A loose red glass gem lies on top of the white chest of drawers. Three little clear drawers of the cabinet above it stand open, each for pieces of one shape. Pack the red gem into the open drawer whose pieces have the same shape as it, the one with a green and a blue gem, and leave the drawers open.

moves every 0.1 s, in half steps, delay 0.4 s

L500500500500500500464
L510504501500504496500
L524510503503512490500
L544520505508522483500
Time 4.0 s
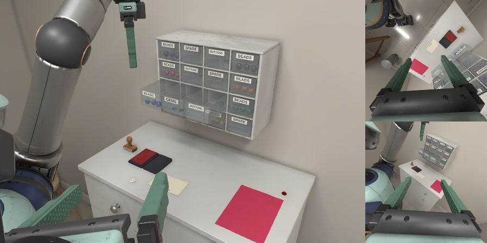C528 R483550309503534594599485502080e496591218 L468556436500600500482500598080e449530377

L564528508511532475500
L575532511515538472500e493498475
L581536512520542468500e489498473
L583538510522542466500e491500473
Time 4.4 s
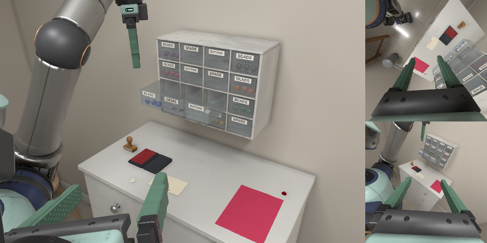C528 R483550309503534594599485502080e496591218 L474558436507600502491498600051e449530375

L584538508524540469500e493500475
L582538508528540469500
L580540508530540469500
L575540509532538472500
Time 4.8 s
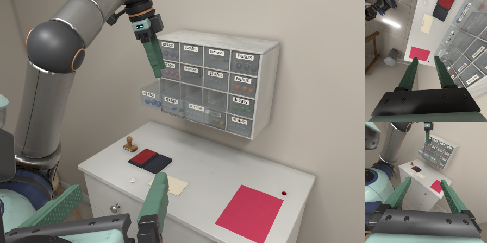C528 R483550309503534594599485502080e496591218 L491566439532594509519484597044e448530369

L571542509535538474500
L568548506534540484500e513506506
L562554505534544500500e530512518
L562562505537546510500
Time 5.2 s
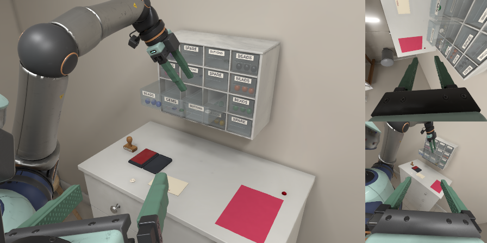C528 R483550309503534594599485502080e496591218 L508575440555582515540458582044e447530366

L560566505537544512500
L560570501537544512500
L561574499539544513500
L561576499539542511500
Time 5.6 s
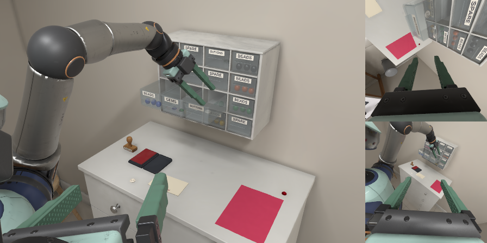C528 R483550309503534594599485502080e496591218 L522586441563576516560439552044e451532369

L561576497537542509500
L561578497537542509500e548536516
L561580497539542511500e555546509
L561582495541544511500e556554503
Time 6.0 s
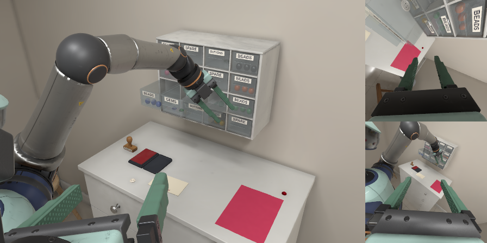C528 R483550309503534594599485502080e496591218 L535602442562577517576436512044e460536374

L559580495539542509500e557562499
L559582495539542509500e555568499
L559582497539542509500e551574498
L559584495541542509500e546578500
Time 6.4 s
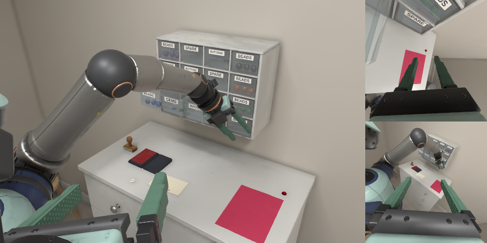C528 R483550309503534594599485502080e496591218 L548620441562576519578445470044e471546377

L559584493541540509500
L555580493539538509500e536580504
L551574496535534508500e530582502
L545564495529530508500e522574503
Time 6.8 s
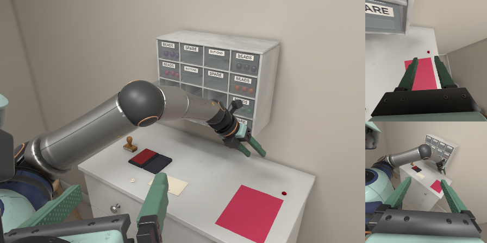C528 R483550309503534594599485502080e496591218 L561638439563574522565464433044e483562376

L535548496523524507500e513556506
L527538497520518504500e509540511
L520530498516514502500e507534509
L514520500510510501500e503522506
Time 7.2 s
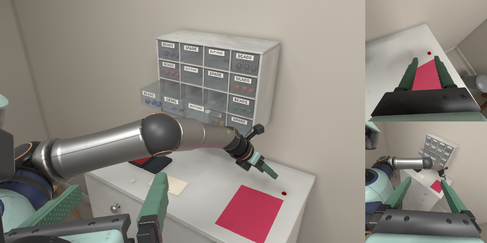C528 R483550309503534594599485502080e496591218 L572655438564572524547488412044e489579377

L506508499
hold
hold
hold
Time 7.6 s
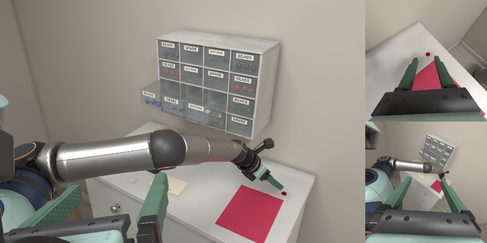C528 R483550309503534594599485502080e496591218 L576662437565571525536500407044e490586379

hold
L512504503500498500480
L525512507500496500500
L533520510500496500500
L535524510500496500500
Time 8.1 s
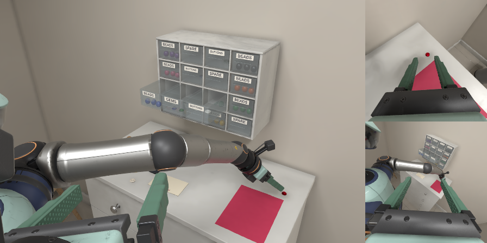C528 R483550309503534594599485502080e496591218 L576662437566571525536500407044e490586379

L529524508500496500500
L522522505
L514518504
L508516503
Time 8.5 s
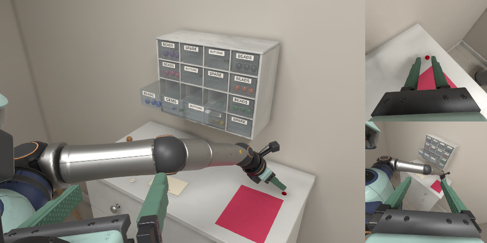C528 R483550309503534594599485502080e496591218 L582665439565571527539500408024e491596383

hold
hold
hold
L504510500
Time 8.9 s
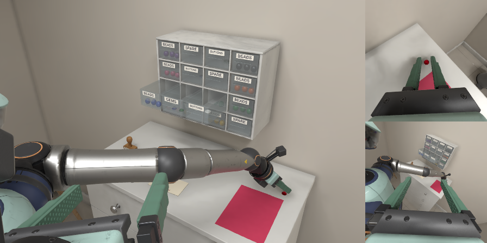C528 R483550309503534594599485502080e496591218 L586669439564572528540500408024e490603388

L506520503
L504520502
L502512502
L502508500
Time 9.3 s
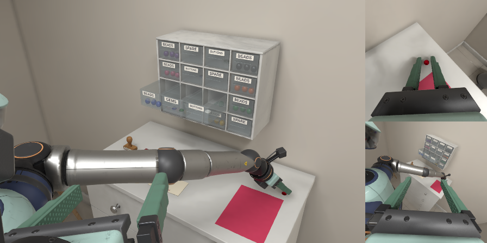C528 R483550309503534594599485502080e496591218 L586671440564571528540500408024e490604389

L502508500
hold
hold
hold
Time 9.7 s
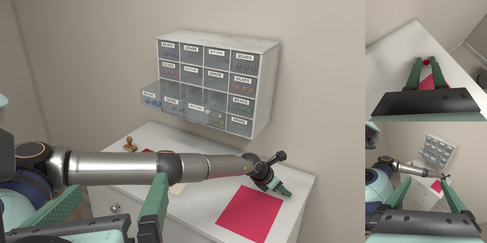C528 R482550309503534594599485502080e496591218 L587673440564571528540500408024e489608392

L500506500500500500491
L500502500
hold
hold
hold
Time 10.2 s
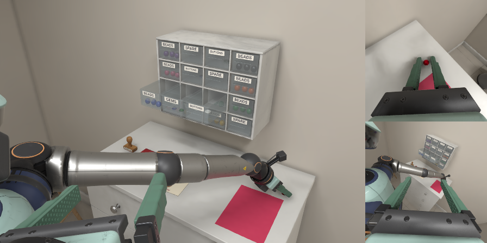C528 R482550309503534594599485502080e496591218 L587673440564571528540500408024e489608392

hold
L500498502
L498494502
L492484497
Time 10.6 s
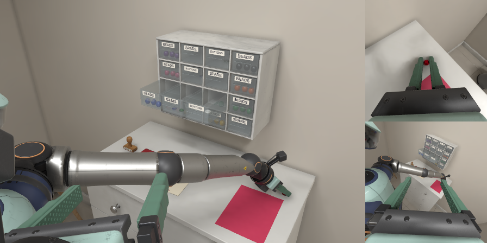C528 R483550309503534594599485502080e496591218 L587673440565571527540499408016e489608391

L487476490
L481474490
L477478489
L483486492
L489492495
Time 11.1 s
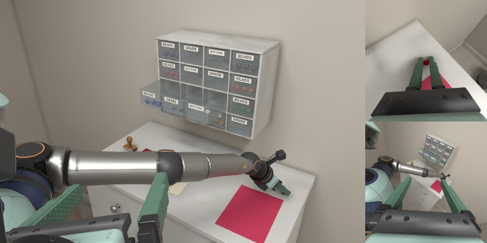C528 R483550309503534594599485502080e496591218 L586671440565571528540499408016e490603387

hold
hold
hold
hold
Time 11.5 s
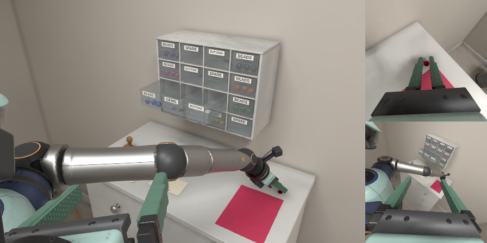C528 R483550309503534594599485502080e496591218 L582667438565571528540500408015e491595382

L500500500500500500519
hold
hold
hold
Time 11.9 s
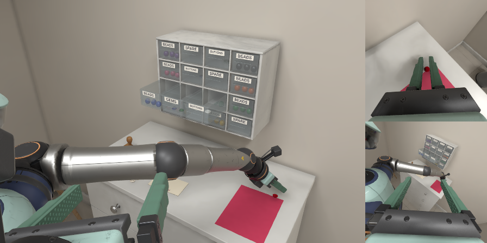C528 R483550309503534594599485502080e496591218 L582667438565571528540500408015e491595382

hold
hold
L494500497500496500490
L487498494500492500500
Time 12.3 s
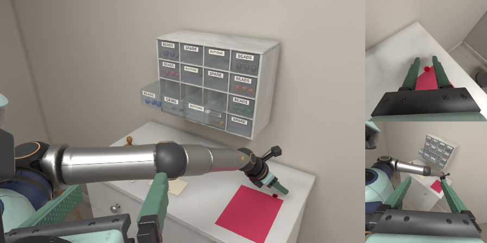C528 R483550309503534594599485502080e496591218 L582667438565571528540500408034e491595382

L483500490500488500500
L481506492500488502500
L484512496500490502500
L490516499500492500500
L496516500
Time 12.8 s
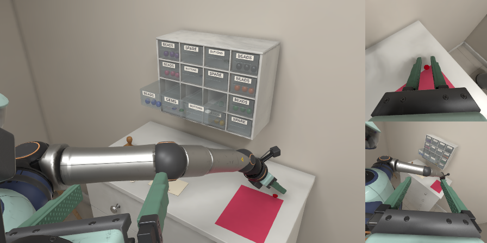C528 R483550309503534594599485502080e496591218 L579667437563571531545500410024e491594378

L500512500500498500500
L502506502
hold
hold
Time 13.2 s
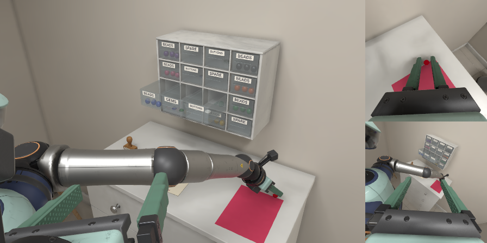C528 R483550309503534594599485502080e496591218 L577670436561571535549500413024e491595375

hold
L502506502
L503512504
L503514504
L504512502
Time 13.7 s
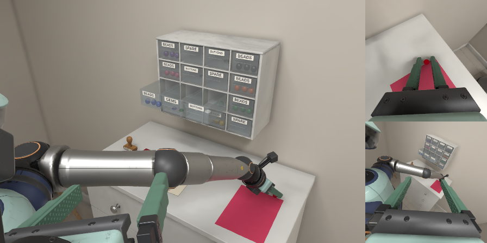C528 R483550309503534594599485502080e496591218 L577671436561572535550500413024e491596376

L502508500
L500508498
L500508498
hold
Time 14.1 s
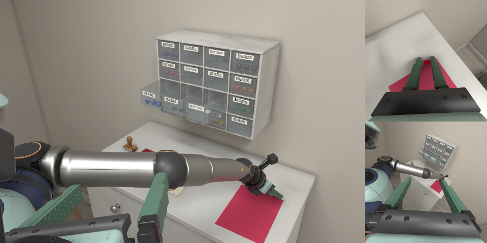C528 R483550309503534594599485502080e496591218 L578673437561572535550500413024e491598377

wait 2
L500506500500500502491
L500502500
hold
L498502500
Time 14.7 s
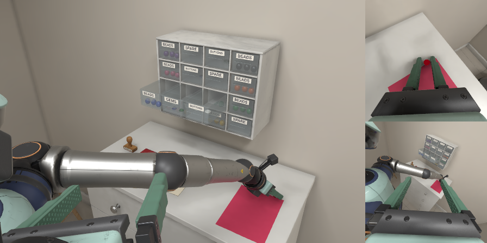C528 R482550309503534594599485502080e496591218 L578673437561571535550500413024e491599377

hold
hold
L500500500
L498496500
L493486495
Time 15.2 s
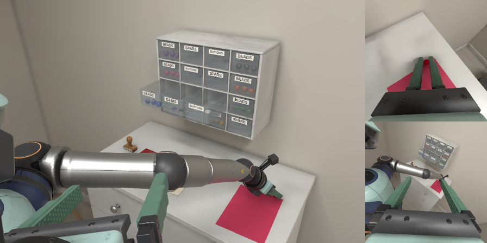C528 R483550309503534594599485502080e496591218 L578673437561571535550500413016e491599377

L487476490
L481474488
L477478487
L483486490
L491492495
hold
